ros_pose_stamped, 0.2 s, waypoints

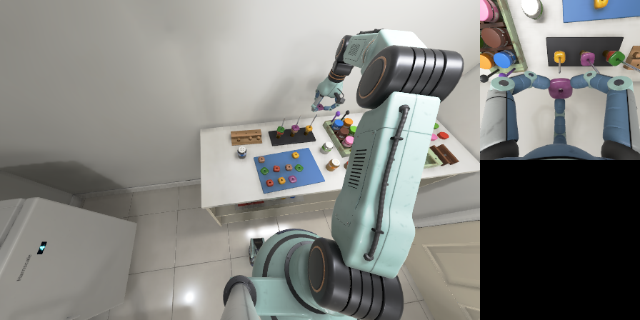R 619 -155 197, 0 0 -100, 38 93 0, 35, tips 0 -25 132, 23 12 132, -22 12 132. Base. Camera 35 211 731, 49 0 -87, 1 -100 0
pose: {position: {x: 0.6191, y: -0.1553, z: 0.1966}, orientation: {x: 0.191, y: 0.982, z: -0.001, w: 0.001}}
gripper: {position: 0.0348}
thumb: {thumb_x: 0.0000, thumb_y: -0.0251, thumb_z: 0.1322}
index: {index_x: 0.0232, index_y: 0.0123, index_z: 0.1322}
middle: {middle_x: -0.0216, middle_y: 0.0122, middle_z: 0.1321}
base: {forward: 0.0000, left: 0.0000, turn_left: 0.000}

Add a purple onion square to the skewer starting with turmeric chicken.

pose: {position: {x: 0.6151, y: -0.1578, z: 0.1846}, orientation: {x: 0.191, y: 0.982, z: -0.001, w: 0.001}}
gripper: {position: 0.0199}
thumb: {thumb_x: 0.0000, thumb_y: -0.0232, thumb_z: 0.1312}
index: {index_x: 0.0209, index_y: 0.0105, index_z: 0.1310}
middle: {middle_x: -0.0197, middle_y: 0.0110, middle_z: 0.1310}
